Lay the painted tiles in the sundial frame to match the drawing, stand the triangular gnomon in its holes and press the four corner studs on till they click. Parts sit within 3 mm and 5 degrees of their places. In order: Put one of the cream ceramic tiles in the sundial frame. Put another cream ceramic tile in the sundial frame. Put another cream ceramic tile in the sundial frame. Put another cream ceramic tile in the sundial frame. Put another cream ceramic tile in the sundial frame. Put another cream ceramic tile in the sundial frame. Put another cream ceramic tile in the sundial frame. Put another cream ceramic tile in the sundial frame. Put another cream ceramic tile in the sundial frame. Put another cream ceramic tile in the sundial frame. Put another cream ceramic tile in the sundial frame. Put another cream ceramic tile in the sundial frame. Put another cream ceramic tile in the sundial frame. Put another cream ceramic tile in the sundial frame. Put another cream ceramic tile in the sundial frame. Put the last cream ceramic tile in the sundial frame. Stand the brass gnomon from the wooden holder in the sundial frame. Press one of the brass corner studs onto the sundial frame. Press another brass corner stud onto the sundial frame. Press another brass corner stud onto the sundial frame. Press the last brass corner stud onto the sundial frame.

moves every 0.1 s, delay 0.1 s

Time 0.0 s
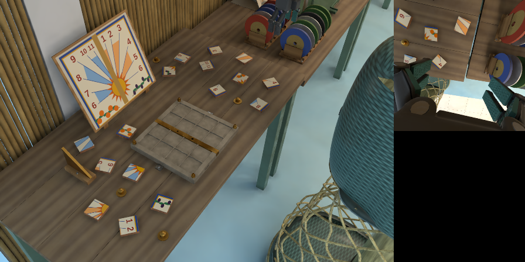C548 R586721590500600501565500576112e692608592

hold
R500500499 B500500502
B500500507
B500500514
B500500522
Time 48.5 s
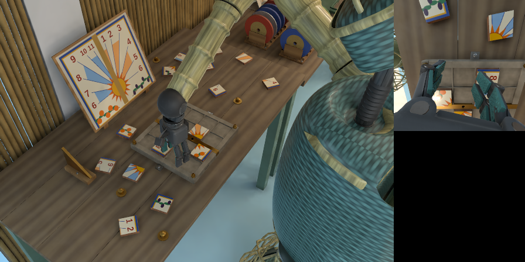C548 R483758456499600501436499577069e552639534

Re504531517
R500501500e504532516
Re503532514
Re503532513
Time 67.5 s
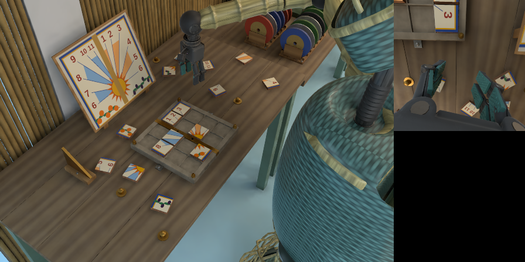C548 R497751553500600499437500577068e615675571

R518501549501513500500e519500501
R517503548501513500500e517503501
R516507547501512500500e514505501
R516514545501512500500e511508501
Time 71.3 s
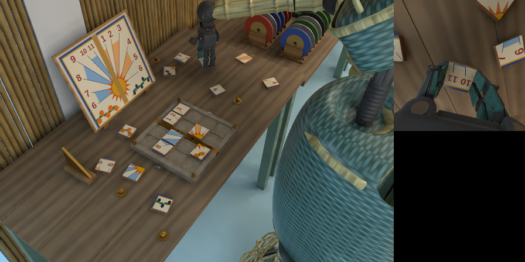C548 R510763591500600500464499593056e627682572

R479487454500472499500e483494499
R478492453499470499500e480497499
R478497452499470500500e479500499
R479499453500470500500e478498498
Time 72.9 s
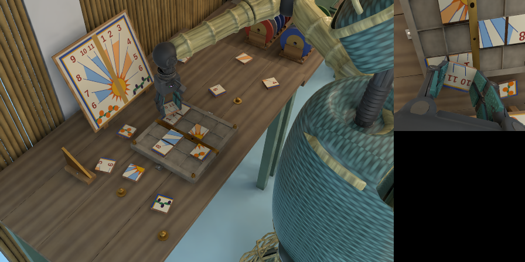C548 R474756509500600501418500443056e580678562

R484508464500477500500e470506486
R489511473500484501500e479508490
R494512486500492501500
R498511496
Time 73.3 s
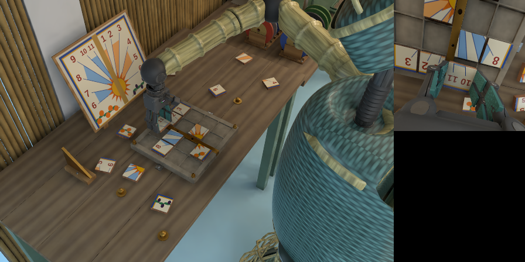C548 R467760493500600500442500418056e567681556

R500507500
R501502500499500500500
hold
hold
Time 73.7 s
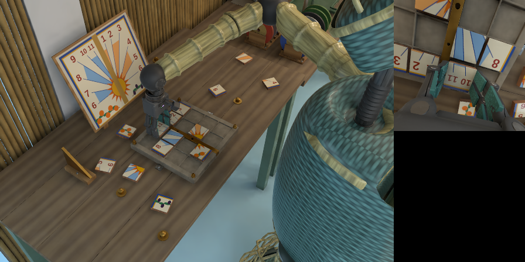C548 R466763492500600500444500417056e566682556

hold
hold
hold
R500500501
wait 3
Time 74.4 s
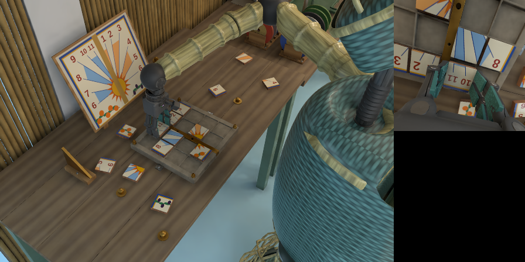C548 R466763492500600500444500417056e566682556

R501502499
R501505499501500500500
R501506500
R500504500
hold
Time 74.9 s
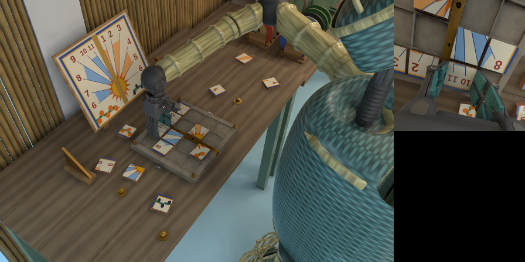C548 R467765492500600500444500417056e566683556

R500500499
hold
hold
R500500500500500500505
hold
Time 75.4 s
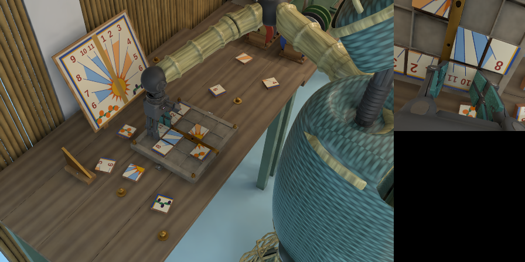C548 R467766492500600501444500417056e566683556

hold
hold
R500499500
R500494500e502500501
R498488498500501500500e499497499
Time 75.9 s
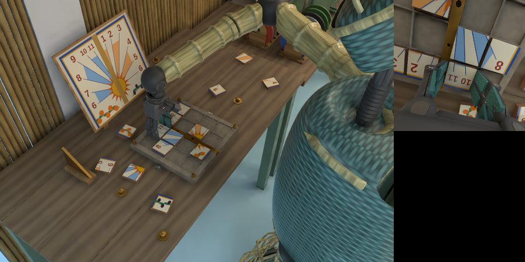C548 R467766492500600500444500417061e566683556

R491485492500507500500e492492495
R482485485500514500503e483492490
R473489477500521499500e471494482
R466494472500526499505e465498477
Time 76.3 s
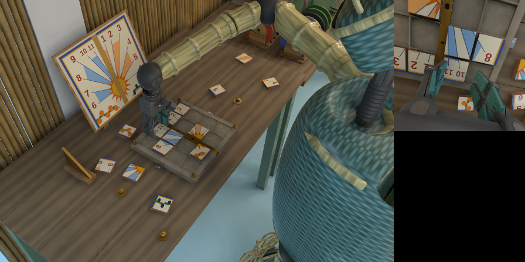C548 R463760489500600500435500424061e562681554

R463496469500529500500e463500474
R463498469501530501500e463501472
R463500469501530501500e462501469
R462501469500529501505e464502468
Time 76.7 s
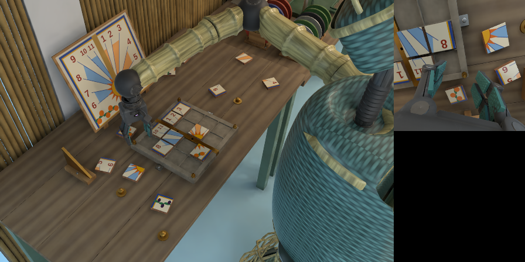C548 R447758476500600500409501458066e546680542

R462503469500529501500e466503467
R464506469500529501500e468504466
R468510473500526501500e471508468
R473514478500522501500e477510473
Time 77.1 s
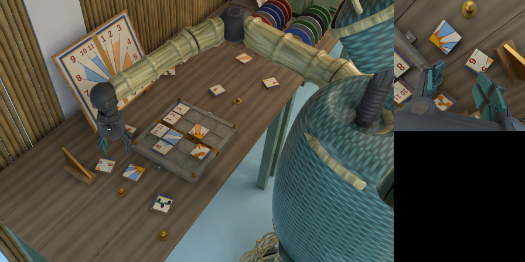C548 R431759462501600500400501501071e531682527

R482516486500514501500e483509480
R491516492500507501500e492509490
R497509498500503501500e497507497
hold
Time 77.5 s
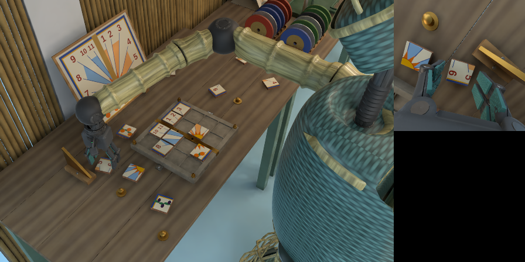C548 R423766455501600500403501524071e523686518

hold
hold
R500509500500499500500
R501516500500498500490
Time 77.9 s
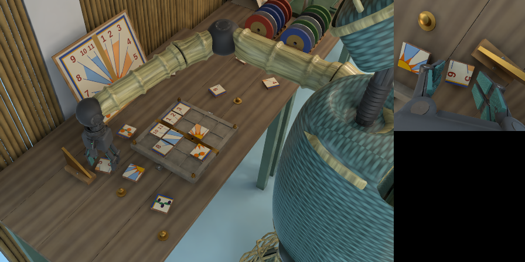C548 R422766455500600500403500525071e523686518

R501513500
R500505500
hold
R500500499
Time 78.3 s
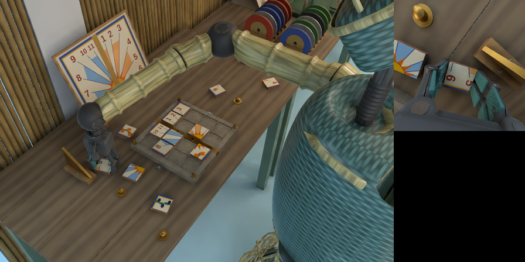C548 R422771455500600500403500523061e523689518

R500500500500500500492
R500500500
hold
hold
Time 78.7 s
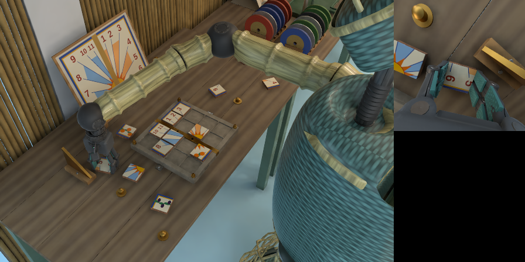C548 R422772455500600500403500523056e523689518

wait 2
R500494500
R501487500e503495503
R507478503e506490508
R515474507500502500500e512485515
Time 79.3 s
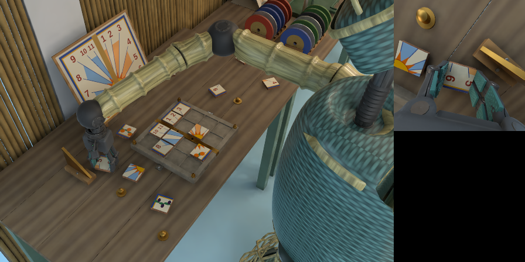C548 R423768455500600500403500523056e523687518

R526474515500504500500e521481525
R538483520500504500500e528485532
R544489525500505500500e534486536
R546494525500505499500e537490536
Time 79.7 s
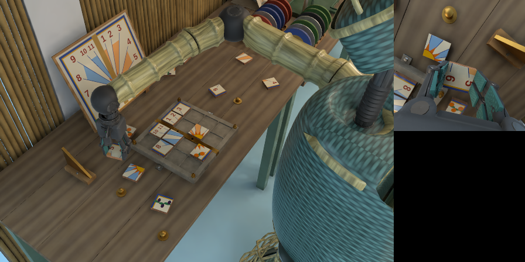C548 R436759462499600501404499529056e532680528

R547497524500505499500e536495533
R546499524500505499500e537496531
R546500525500506499500e540493530
R547500526499506499500e541494528
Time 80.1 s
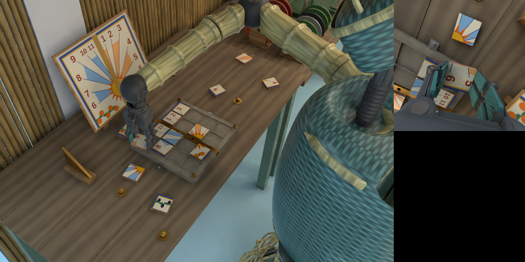C548 R456758473499600501407499536056e548677544

R546500525499505499500e541496526
R546500525500505499500e543497525
R547500525500505499500e545496523
R547500524500506499500e547497522
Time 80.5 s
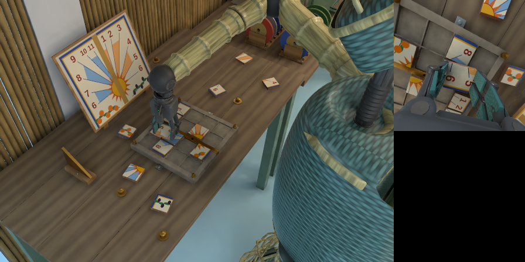C548 R476758484499600500410499544056e567674556

R546500525500506499500e548497520
R546501525500505498500e548500518
R546502524500505498500e549501516
R543503523500505499500e548500513
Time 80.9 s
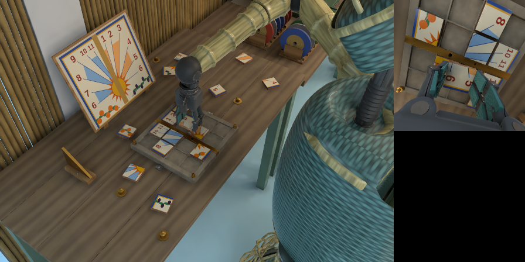C548 R497758495500600500414499551056e588674565

R536506519500504499500e541502510
R527509515500503499500e531505507
R514511508e514506503
R505511502e503505501
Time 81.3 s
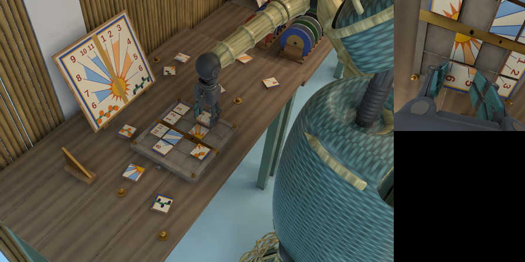C548 R511761503500600500417500556056e606675569

R500507499
hold
hold
hold
R500503499499500501500
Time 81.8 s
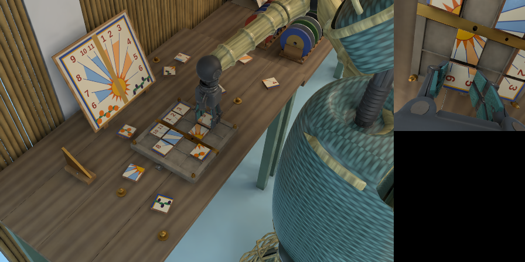C548 R511763503500600500417500556056e607676570

R500507499497501502500
R500506500498501502500
R500502500
R500500499
